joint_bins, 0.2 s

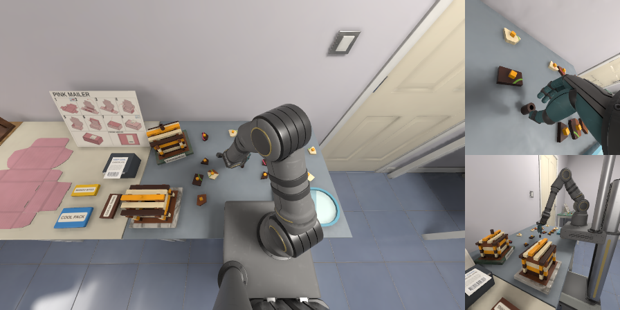R joints -26 28 7 131 -83 38 145, 398 106 54, 0 0 -100, 79 -61 0, 28, tips 13 19 105, 18 60 105, 3 60 106. Torso joints 586. Base. Head 0 58. Camera 8 159 744, 53 0 -85, 0 -100 0

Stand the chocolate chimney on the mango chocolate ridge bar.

126 138 126 125 119 127 139 91 128 128 128 128 128 128 128 128 128 128 128 128 128 128 128
